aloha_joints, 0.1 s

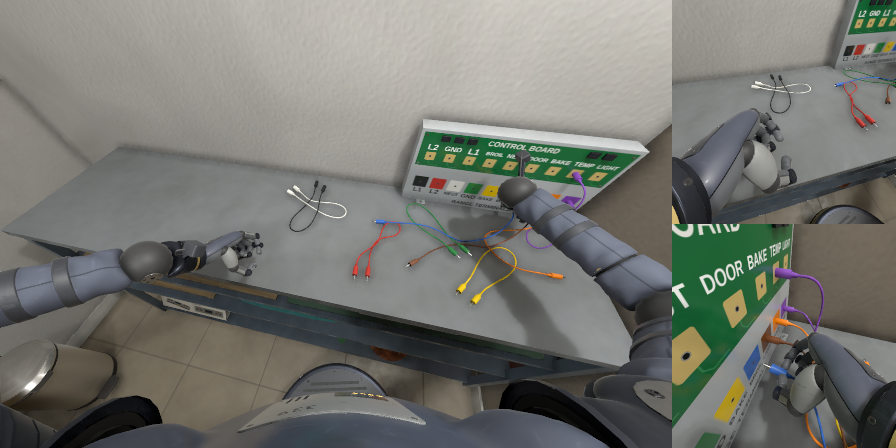R joints 38 59 -45 84 18 -83 137, 584 -568 71, 53 -14 -84, -25 -97 0, 2, tips 19 34 107, 19 57 109, 7 46 61, -10 44 55, -22 42 50. L joints 72 79 -102 128 53 -20 67, 411 182 90, -10 -56 -82, -98 18 0, 13, tips 17 -27 107, 17 -67 107, 7 -44 74, -10 -40 66, -22 -39 60. Torso joints 750. Base. Head -2 52. Camera 125 -3 595, 62 -2 -79, -3 -100 0
[1.249, 1.372, -1.787, 2.237, 0.927, -0.357, 1.166, 0.14, 0.017, -0.027, 0.107, 0.017, -0.067, 0.107, 0.007, -0.044, 0.074, -0.010, -0.040, 0.066, -0.022, -0.039, 0.060, 0.670, 1.036, -0.783, 1.468, 0.323, -1.448, 2.389, 0.02, 0.019, 0.034, 0.107, 0.019, 0.057, 0.109, 0.007, 0.046, 0.061, -0.010, 0.044, 0.055, -0.022, 0.042, 0.050, 0.750, 0.000, 0.000, 0.000, -0.033, 0.903]

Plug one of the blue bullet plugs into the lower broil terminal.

[1.249, 1.372, -1.787, 2.237, 0.926, -0.357, 1.166, 0.14, 0.017, -0.027, 0.107, 0.018, -0.067, 0.107, 0.007, -0.044, 0.074, -0.010, -0.040, 0.066, -0.021, -0.039, 0.059, 0.669, 1.037, -0.783, 1.469, 0.323, -1.448, 2.389, 0.00, 0.020, 0.049, 0.099, 0.021, 0.042, 0.099, 0.007, 0.046, 0.062, -0.010, 0.044, 0.055, -0.022, 0.042, 0.050, 0.750, 0.000, 0.000, 0.000, -0.033, 0.903]
